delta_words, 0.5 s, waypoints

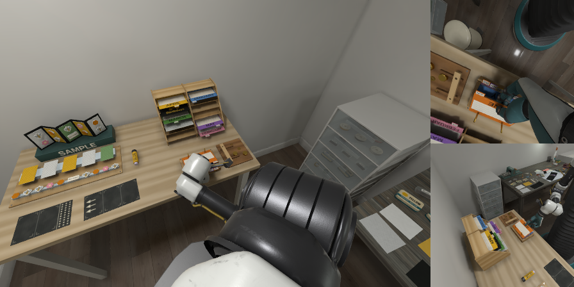R -58 642 454, -14 42 89, 10 91 -41, 0, tips 15 40 124, 24 52 125, 6 53 125, -10 43 56, -22 42 51. Base. Head -55 48. Camera 710, 0 74 67, 100 0 0

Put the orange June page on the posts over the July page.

R right 3 up 1 near 7 tipaway 0t500499500i500501500m500501500r500500500l501499501 B500500500
